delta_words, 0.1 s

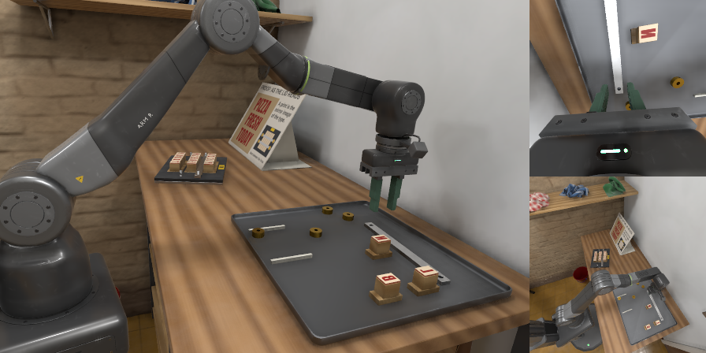R 271 291 744, 0 100 0, -95 0 -30, 34. Base. Camera 365, 1 31 95, 100 -5 0

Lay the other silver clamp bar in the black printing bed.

R down 13 near 1 B500500500
